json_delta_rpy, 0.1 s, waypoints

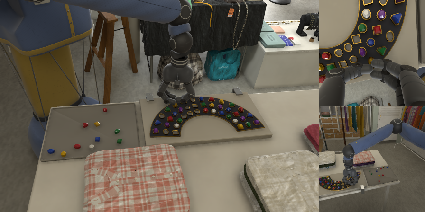R 809 112 20, -1 0 -100, -80 -59 1, 0, tips 0 -9 158, 15 7 159, -15 7 160. Base. Camera 1339 -530 725, -52 54 -66, 70 71 3

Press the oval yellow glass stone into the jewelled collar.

{"arm": {"position": {"x": -1.4, "y": -1.4, "z": -18.0}, "grip": 0.01, "thumb": {"thumb_x": 0.0, "thumb_y": 8.0, "thumb_z": -5.0}, "index": {"index_x": 0.0, "index_y": -7.0, "index_z": -3.0}, "middle": {"middle_x": 0.0, "middle_y": -7.0, "middle_z": -4.0}}, "base": {"forward": 0.0, "left": -0.1, "turn_left": 0.0}}
